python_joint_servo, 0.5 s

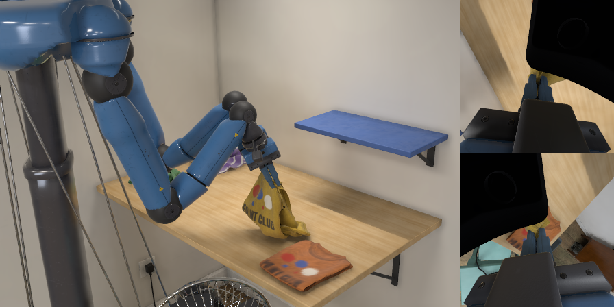R joints -23 12 123 -9 -114 -72, 499 -76 216, 38 0 -93, 93 0 38, 7. L joints -27 14 120 -11 -114 -69, 499 46 217, 38 0 -93, -93 0 -38, 7. Torso joints 670. Base. Camera 167 -1427 815, 14 93 -34, 99 -17 -4
right.servo_j([-0.393, 0.207, 2.143, -0.157, -1.985, -1.264])
right.gripper.move(0.007)
left.servo_j([-0.468, 0.237, 2.101, -0.187, -1.984, -1.206])
left.gripper.move(0.007)
torso.move(0.670)
base.move(0.000, 0.000, 0.000)

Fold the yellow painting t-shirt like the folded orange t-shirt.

right.servo_j([-0.394, 0.198, 2.138, -0.157, -1.972, -1.260])
right.gripper.move(0.006)
left.servo_j([-0.469, 0.229, 2.098, -0.186, -1.973, -1.205])
left.gripper.move(0.005)
torso.move(0.692)
